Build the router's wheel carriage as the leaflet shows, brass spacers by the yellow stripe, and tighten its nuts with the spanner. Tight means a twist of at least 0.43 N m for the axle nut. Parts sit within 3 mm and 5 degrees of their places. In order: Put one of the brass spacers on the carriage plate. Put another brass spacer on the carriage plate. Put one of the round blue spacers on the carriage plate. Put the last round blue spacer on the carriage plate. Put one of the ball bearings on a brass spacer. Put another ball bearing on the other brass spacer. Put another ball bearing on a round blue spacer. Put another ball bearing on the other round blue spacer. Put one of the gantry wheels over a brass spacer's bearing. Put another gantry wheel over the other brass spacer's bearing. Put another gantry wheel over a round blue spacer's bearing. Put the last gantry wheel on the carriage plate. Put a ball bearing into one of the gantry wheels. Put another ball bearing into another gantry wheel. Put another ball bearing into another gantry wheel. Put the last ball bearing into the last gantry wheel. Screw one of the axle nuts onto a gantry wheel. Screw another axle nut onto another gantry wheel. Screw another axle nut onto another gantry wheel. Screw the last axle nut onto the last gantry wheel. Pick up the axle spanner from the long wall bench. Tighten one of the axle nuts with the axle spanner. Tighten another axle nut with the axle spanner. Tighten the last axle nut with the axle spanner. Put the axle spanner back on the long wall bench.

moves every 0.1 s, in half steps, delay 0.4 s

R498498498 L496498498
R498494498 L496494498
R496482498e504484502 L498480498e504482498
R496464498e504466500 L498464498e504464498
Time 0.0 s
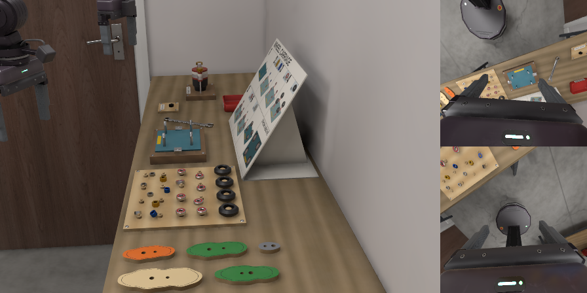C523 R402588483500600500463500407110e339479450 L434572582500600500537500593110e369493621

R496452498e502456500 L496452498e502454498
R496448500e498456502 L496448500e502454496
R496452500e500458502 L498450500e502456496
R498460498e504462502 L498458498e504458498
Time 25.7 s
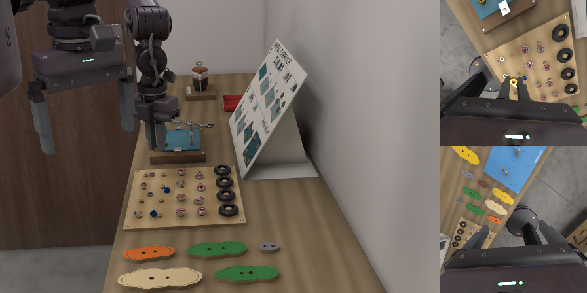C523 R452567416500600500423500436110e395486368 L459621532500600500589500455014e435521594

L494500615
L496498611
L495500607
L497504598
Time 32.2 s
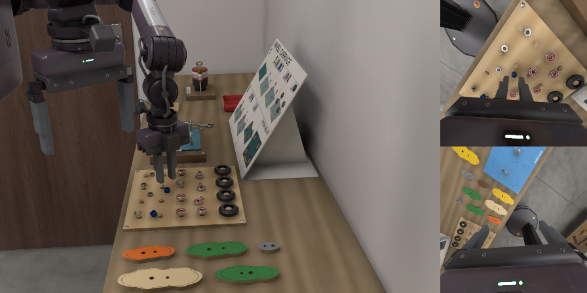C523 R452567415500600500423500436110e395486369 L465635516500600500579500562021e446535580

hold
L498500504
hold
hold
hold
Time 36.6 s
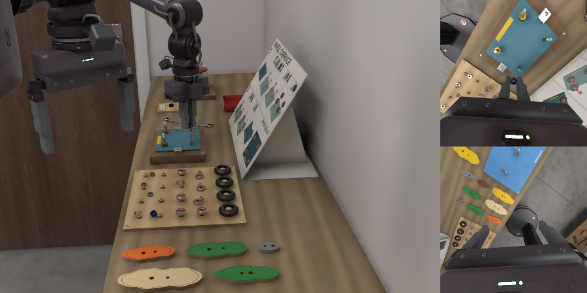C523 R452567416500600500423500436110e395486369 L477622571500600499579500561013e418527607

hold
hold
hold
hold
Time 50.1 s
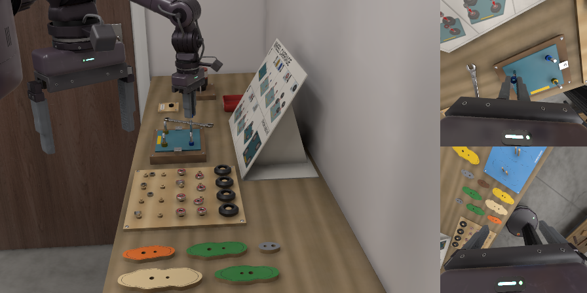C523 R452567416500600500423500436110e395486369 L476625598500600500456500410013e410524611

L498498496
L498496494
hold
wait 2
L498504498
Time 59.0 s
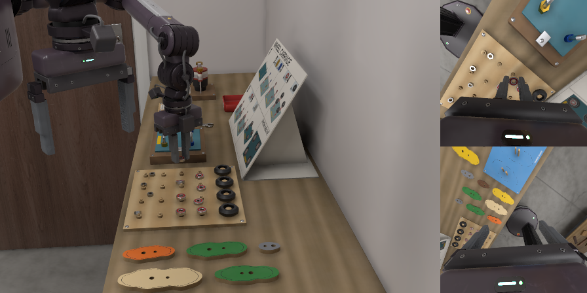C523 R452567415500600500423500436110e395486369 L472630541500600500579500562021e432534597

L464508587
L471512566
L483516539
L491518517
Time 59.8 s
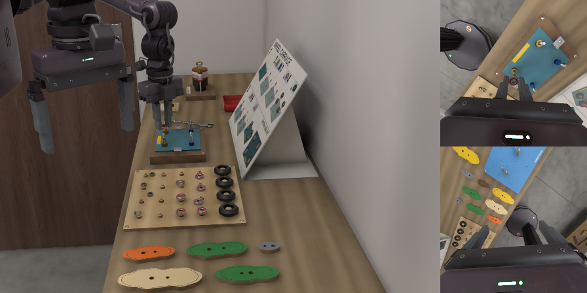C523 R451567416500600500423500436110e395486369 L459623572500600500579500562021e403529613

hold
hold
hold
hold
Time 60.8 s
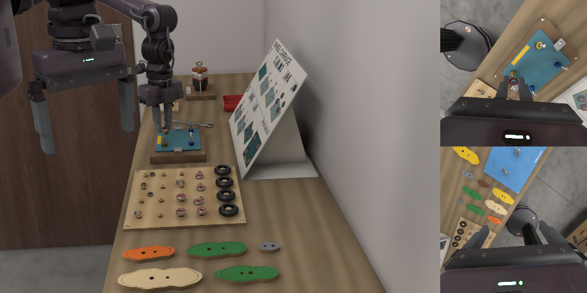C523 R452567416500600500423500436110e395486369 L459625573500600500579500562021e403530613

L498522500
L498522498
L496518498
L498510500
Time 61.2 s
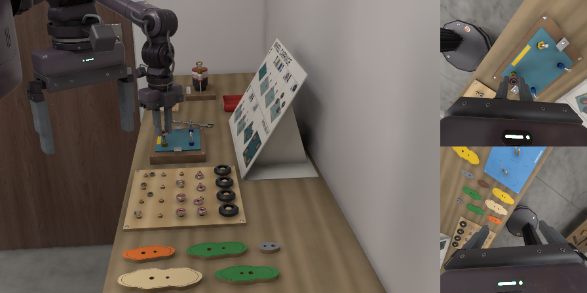C523 R452567416500600500423500436110e395486369 L459628573500600500579500562021e404530613

hold
hold
hold
L498498498500500500510
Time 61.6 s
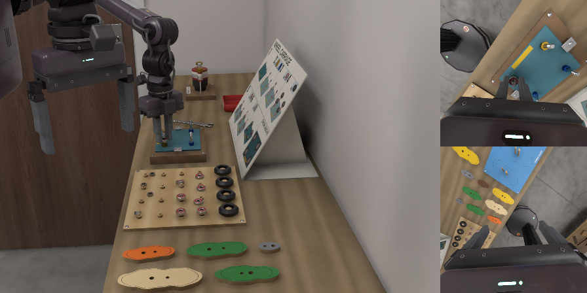C523 R452567416500600500423500436110e395486369 L459633573500600500579500562021e406532612

L498498498500500500507
hold
hold
hold
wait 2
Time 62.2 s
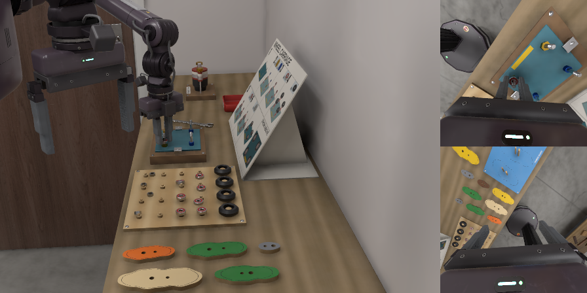C523 R452567416500600500423500436110e395486369 L459634573500600500579500562021e406532612

hold
L498476500
L500454498
L505450488500502500500
L514458471500506500500
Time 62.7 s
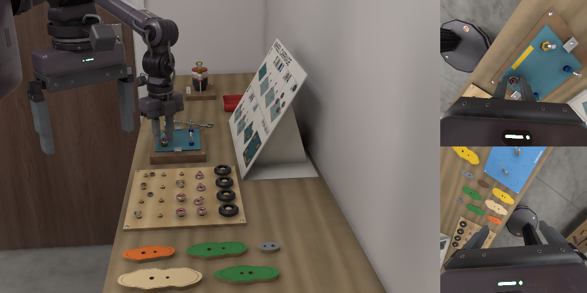C523 R452567416500600500423500436110e395486369 L459634573500600500579500562028e406532612

L532472444500510500500e559492480
L551484422500514500500e586496464
L560490410500516500500e601498449
L559498404500516500500
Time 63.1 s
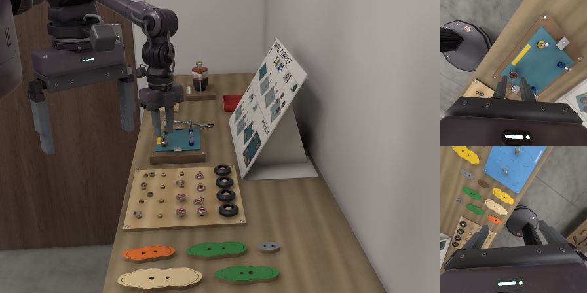C523 R452567416500600500423500436110e395486369 L459627572500600500579500561028e404530613

L558506406500516500500
L552518410500516500500
L541534429500514498500
L529548452500512498500
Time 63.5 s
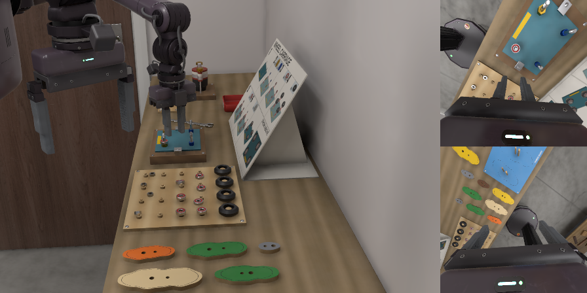C523 R452567416500600500423500436110e395486369 L470622557500600500585500553028e420529606

L514548475
L505538492500504498500
L500520500
hold
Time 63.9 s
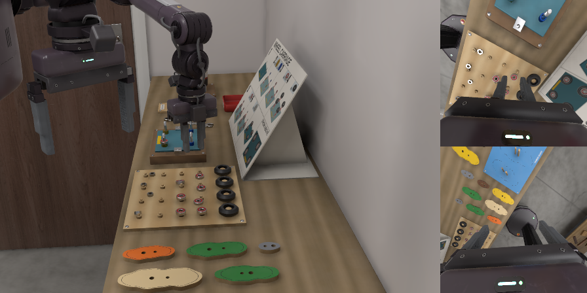C523 R452567415500600500423500436110e395486369 L482627538500600500590500543028e438532591

L498498500
hold
hold
hold
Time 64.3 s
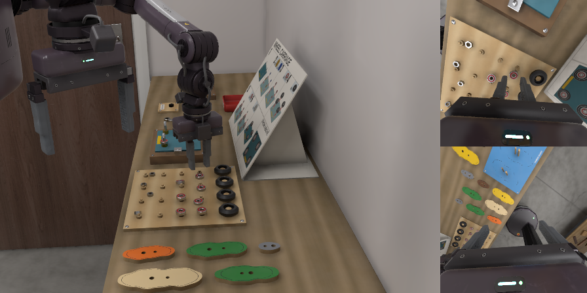C523 R452567416500600500423500436110e395486368 L484635534500600500592500539028e441536587

hold
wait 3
L498500502
hold
hold
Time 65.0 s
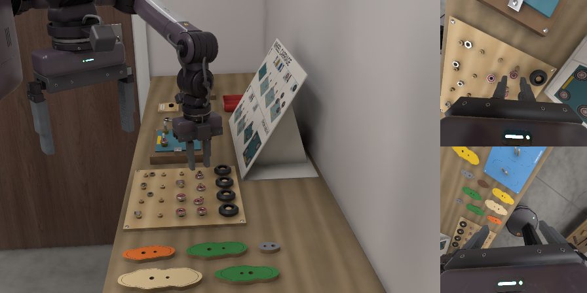C523 R452567415500600500423500436110e395486369 L484635534501600500592499539028e441536587

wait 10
L498514500e507500491
L498528500
L498530502
L498524502
L498514500
hold
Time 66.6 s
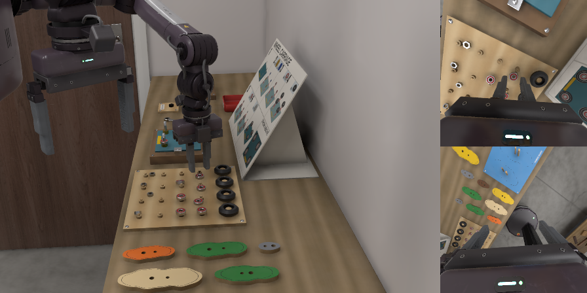C523 R452567416500600500423500436110e395486369 L484638534500600500592500539028e442536586

hold
L496498500500500500486
hold
hold
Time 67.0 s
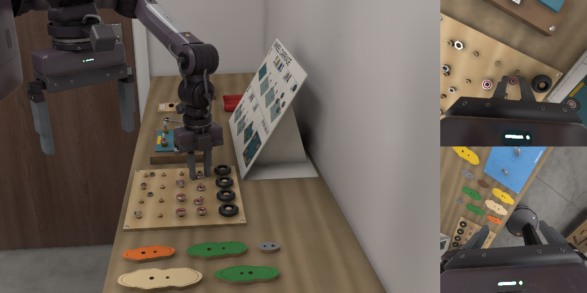C523 R452567416500600500423500436110e395486369 L484642534500600500592499539028e442538585

hold
hold
hold
hold
hold
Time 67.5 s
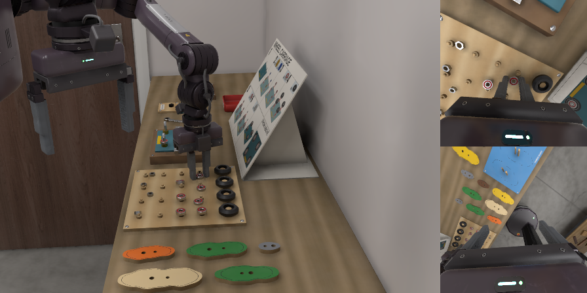C523 R452567415500600500423500436110e395486369 L484642534500600500592500539021e442538585

L498470502500500500504
L496438506
L489418521
L479412546
L465432575
L457460597e430474565
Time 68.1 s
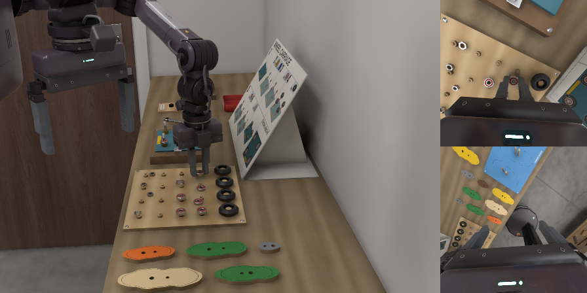C523 R452567415500600500423500436110e395486369 L484638535501600500592499539021e442537586

L454482610
L452494614
L450500614
L452500612
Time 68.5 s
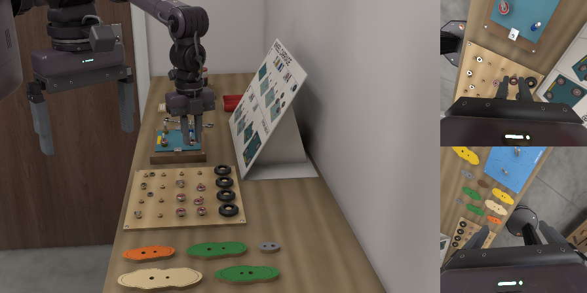C523 R452567415500600500423500436110e395486369 L478622547501600500592499539021e433530596

L451500608
L455502601
L462508587
L471512566
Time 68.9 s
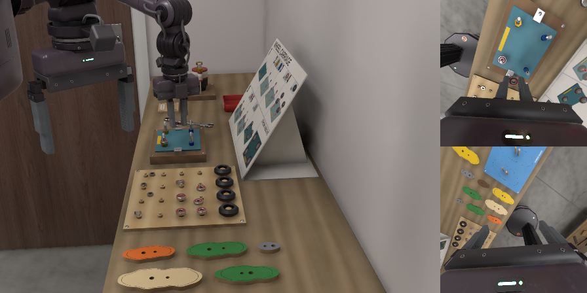C523 R452567416500600500423500436110e395486369 L468621572500600500592500539021e413528610

L481516539
L491518517
L496510504
hold
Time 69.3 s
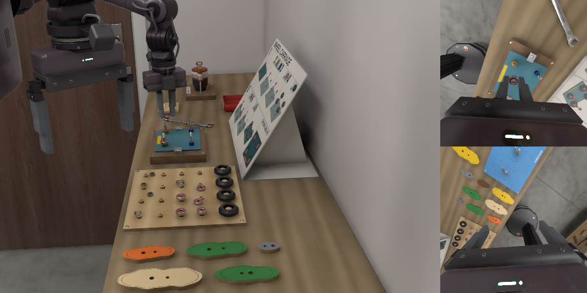C523 R451567416500600500423500436110e395486369 L459622593500600500592500539021e395529615

L498498498500500500500
hold
hold
L498502496
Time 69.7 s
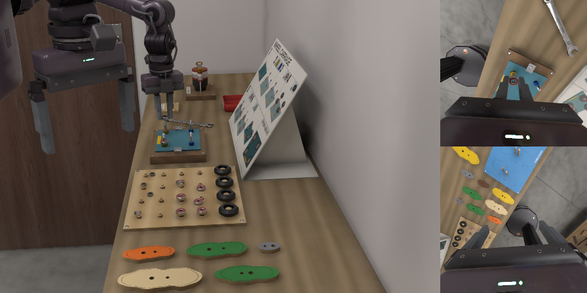C523 R452567416500600500423500436110e395486369 L458625597500600500592500539021e392529615

L498506496
L498510498
L498510498
L498514498
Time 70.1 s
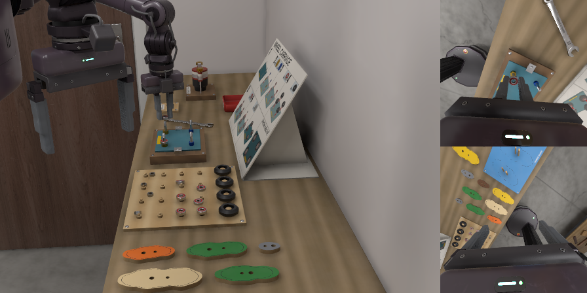C523 R452567416500600500423500436110e395486369 L458625597500600500592500539021e392529615

L498520500
L498524500
L498522500
L498516500
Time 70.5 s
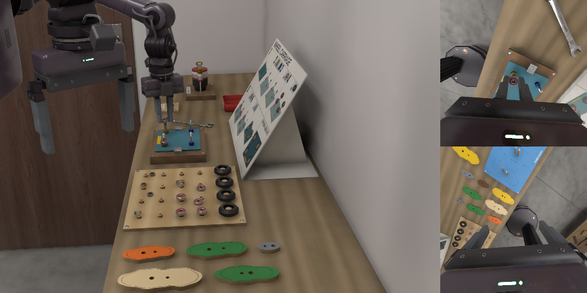C523 R452567416500600500423500436110e395486369 L458628596500600500592500539021e392529615

L498510500
L498504500
hold
hold
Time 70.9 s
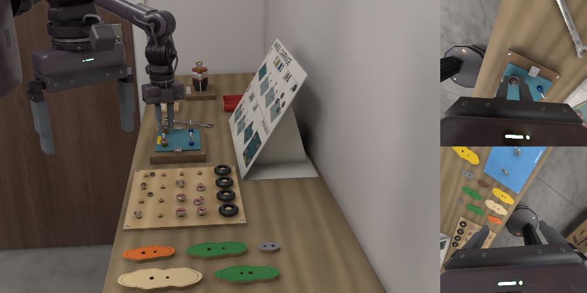C523 R452567416500600500423500436110e395486369 L458633596500600500592500539021e394530615

L498498500500500500510
L498498500500500500507
hold
hold
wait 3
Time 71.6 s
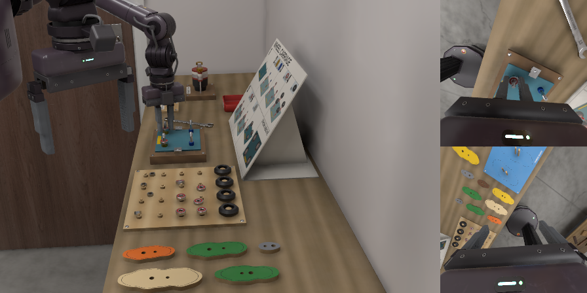C523 R452567416500600500423500436110e395486369 L458634596500600500592500539021e395530615

hold
hold
hold
hold
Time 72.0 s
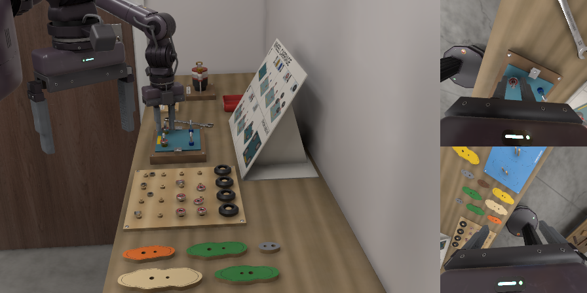C523 R452567416500600500423500436110e395486369 L458634597500600500592500539028e395530615

hold
L498498496
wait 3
L498476498
L498454496
L503450484
L510458465
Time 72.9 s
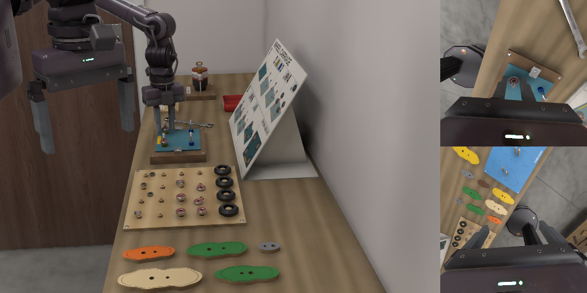C523 R452567416500600500423500436110e395486369 L458634596500600500592500539028e395530615

L520470436
L530482412e565496487
L535492397e583494480
L537496393e590494472
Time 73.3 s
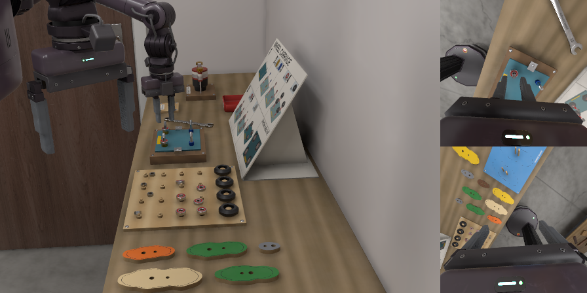C523 R451567416500600500423500436110e395486369 L458626594500600500592500539028e393529615

L535498391
L535498391
L533498393
L535498393
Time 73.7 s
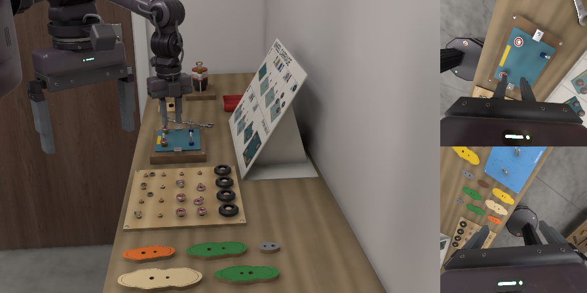C523 R452567416500600500423500436110e395486369 L465623575500600500592500539028e405529613

L535498393
L535500393e581490424
L533510397e574484417
L534518407
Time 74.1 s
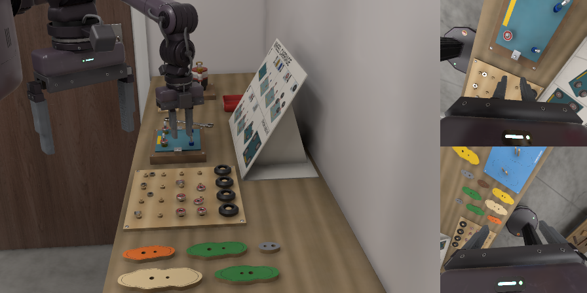C523 R452567416500600500423500436110e395486369 L473622551500600500592500539028e424529603

L525534426
L514548449
L508546473
L501538492
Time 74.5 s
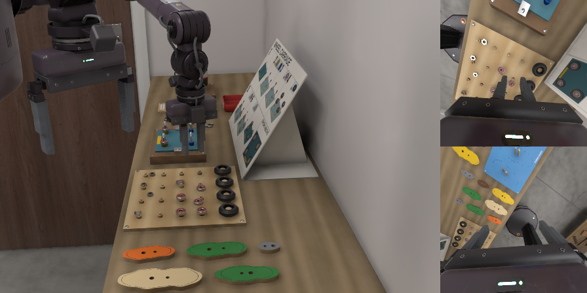C523 R452567415500600500423500436110e395486369 L482624528500600500592500539028e442528587

L498520500
hold
L498498502
hold
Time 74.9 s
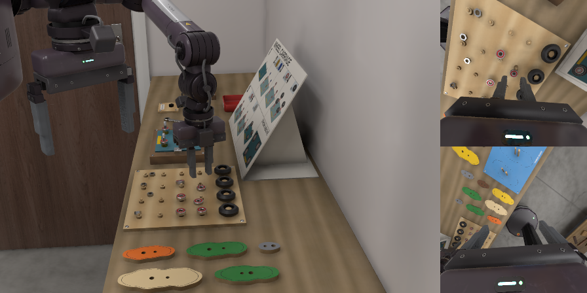C523 R452567415500600500423500436110e395486369 L485633518500600500592500539028e449533575

hold
hold
L498500502
L498500504
hold
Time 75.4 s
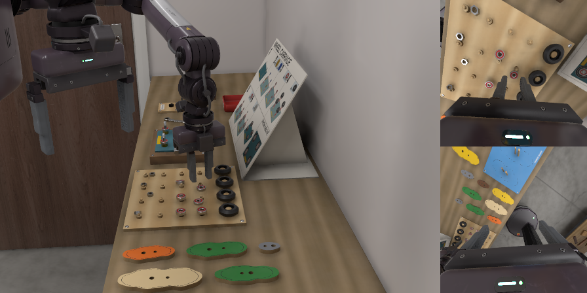C523 R452567415500600500423500436110e395486369 L485635518500600500592500539028e449535575

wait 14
L498514502
L496528502
L496530500
L498524500
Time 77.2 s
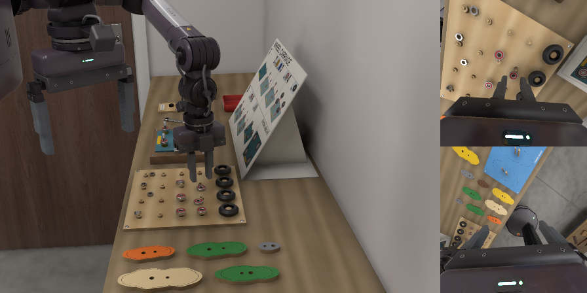C523 R452567415500600500423500436110e395486369 L485635519500600500592500539028e449535575

L498514500
hold
hold
L498498502500500500486
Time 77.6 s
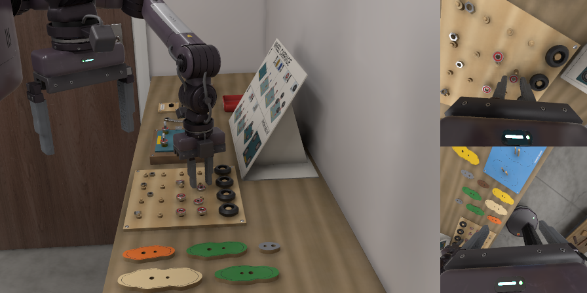C523 R452567415500600500423500436110e395486369 L485640519500600500592500539028e449537574

L498498502
hold
hold
hold
hold
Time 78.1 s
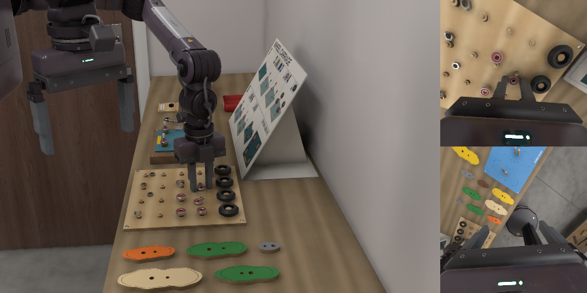C523 R452567415500600500423500436110e395486369 L485642519500600500592500539028e449538574

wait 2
L498474502e504482498
L498448504
L495428516
L492420535
L490428561
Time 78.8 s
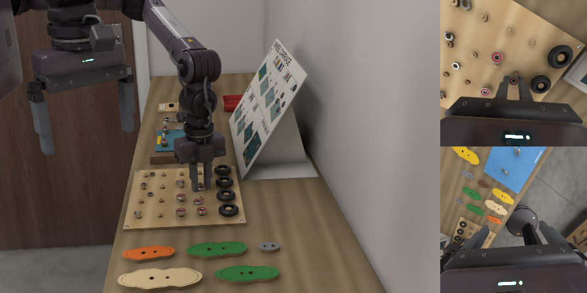C523 R452567415500600500423500436110e395486369 L485642519500600500592500539020e449538574

L486450583
L485472599
L483490607e444486562
L483498607
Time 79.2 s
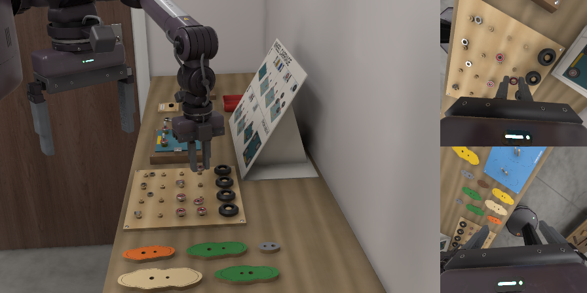C523 R452567415500600500423500436110e395486368 L485628522500600500592500539020e447530579

L483498605
L483502601
L484504593
L487508577
